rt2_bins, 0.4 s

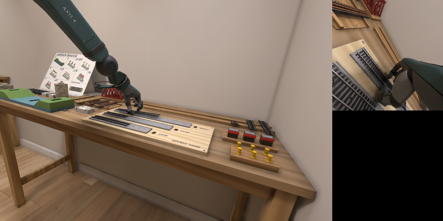R 507 -551 18, -12 -29 -95, 87 -49 4, 14, tips 17 26 107, 17 66 108, 6 45 65. Base. Camera -152 -617 226, 96 -9 -27, -7 -99 8

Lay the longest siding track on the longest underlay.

0 129 129 128 129 127 129 227 128 128 128 128 128 128 128 128 128 128 128 128
